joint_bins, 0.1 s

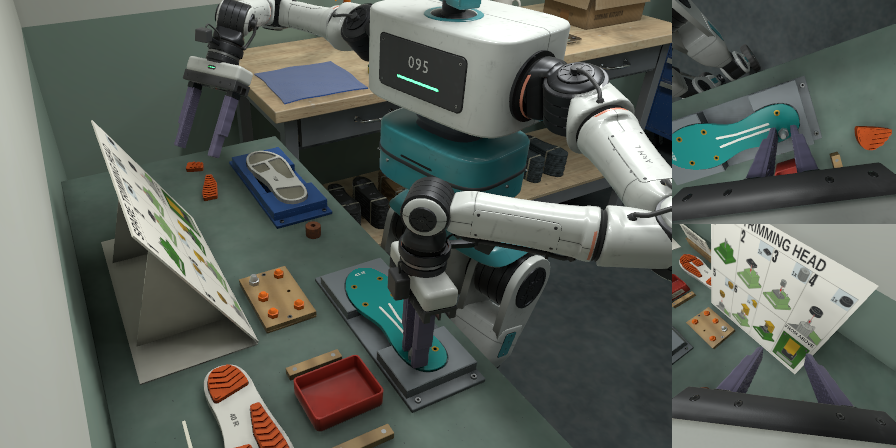R joints 46 87 -33 134 -98 69 28, 437 -302 193, 54 19 -82, 34 -94 0, 76. L joints 72 61 -79 120 -100 90 -144, 386 258 43, 0 0 -100, 38 92 0, 25. Torso joints 379. Base. Camera 873 688 702, -51 -65 -55, -78 62 -1

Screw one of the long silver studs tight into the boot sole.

128 128 128 128 128 128 128 152 128 128 128 128 128 128 131 63 128 128 128 128
